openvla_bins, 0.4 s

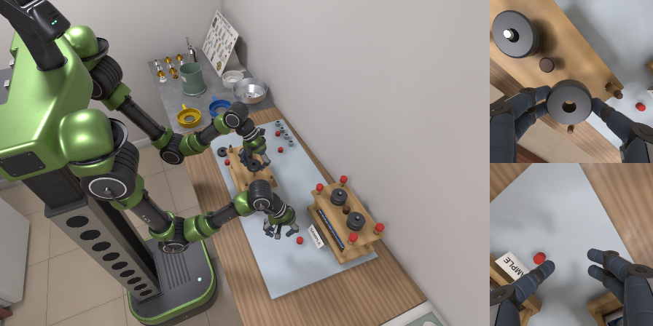R 127 251 1037, 4 65 76, -98 -10 14, 41, tips 0 -30 146, 12 29 147, -12 28 146. L 38 6 1129, 3 65 76, 87 37 -34, 48, tips 0 32 145, 12 -33 146, -12 -34 147. Base. Camera 1085, -4 -65 -76

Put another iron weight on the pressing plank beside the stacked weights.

128 128 128 128 128 128 84 128 128 128 128 128 128 128 128 128 129 142 144 128 128 128 67 128 128 128 128 128 128 128 128 128 128 128 128
